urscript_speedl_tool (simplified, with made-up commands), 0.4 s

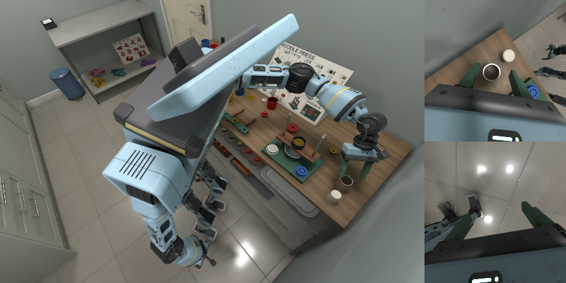R -155 1323 163, 0 100 0, -40 0 -92, 110. L 483 734 358, -9 88 -47, -99 -2 16, 64. Base. Camera 1716, -6 80 60, 100 8 0

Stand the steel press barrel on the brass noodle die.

right: speedl(in_tool([0.000, 0.000, 0.000, 0.00, 0.00, 0.00]), a=5)
right: rq_move(0)
left: speedl(in_tool([-0.010, -0.005, 0.011, -0.01, 0.04, 0.06]), a=5)
left: rq_move(107)
set_base([0.000, 0.000, 0.000])
